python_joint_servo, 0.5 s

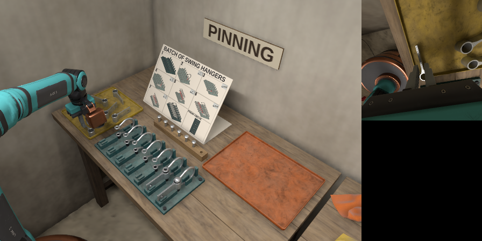R joints -47 -2 113 0 69 126, 442 404 52, 0 0 -100, 98 19 0, 14. Base. Camera 258 -609 900, 42 62 -66, 83 -56 0
arm.servo_j([-0.815, -0.031, 1.975, 0.000, 1.199, 2.194])
arm.gripper.move(0.014)
base.move(0.000, 0.000, 0.000)

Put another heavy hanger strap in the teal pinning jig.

arm.servo_j([-0.814, -0.021, 2.007, 0.000, 1.157, 2.194])
